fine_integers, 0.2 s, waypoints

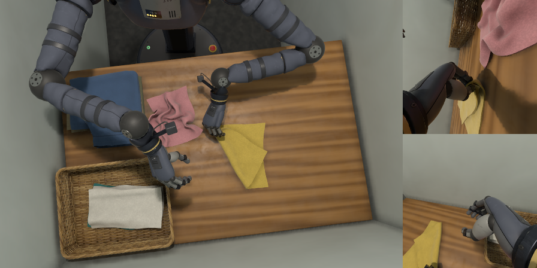R 628 91 292, 7 57 -82, 99 3 11, 36, tips 15 21 125, 21 72 125, 4 73 126, -13 73 122, -28 74 109. L 476 197 38, 43 37 -83, -78 61 -13, 0, tips 18 -45 121, 22 -58 127, 5 -48 123, -13 -54 122, -29 -55 110. Base. Camera 604 134 1169, -10 0 -100, -2 100 0
62768,9086,29167,-18383,-19677,-6909,3606,1511,2141,12454,2112,7233,12532,399,7262,12575,-1290,7269,12150,-2778,7444,10903,47603,19672,3820,-11630,22716,1823,0,1849,-4546,12141,2154,-5791,12682,535,-4801,12284,-1273,-5426,12226,-2850,-5473,10988,0,0,0

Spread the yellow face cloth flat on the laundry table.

62804,9093,29190,-18391,-19745,-6845,3612,1522,2129,12454,2088,7167,12523,440,7161,12482,-1287,7213,12145,-2774,7400,10902,47409,19269,3820,-11793,22956,1632,2503,1427,-2867,12381,2088,-6327,12476,426,-6344,12511,-1274,-6290,12174,-2741,-6584,10947,3,0,5
